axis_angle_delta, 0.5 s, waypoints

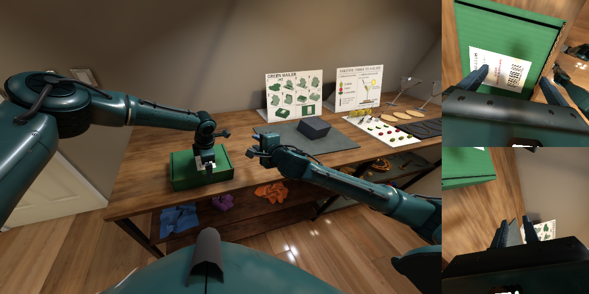R 542 -171 168, 91 17 -37, 37 6 93, 30. L 521 25 81, 11 3 -99, -98 -19 -11, 108. Base. Camera 113 -6 531, 75 -5 -66, -7 -100 0

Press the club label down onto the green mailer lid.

right position: 0.0 0.0 -0.1
left position: -1.4 -0.2 -0.6; rotation: 0.16 -0.97 -0.17 2.6; gripper: 6.9
base: 0.0 0.0 0.0
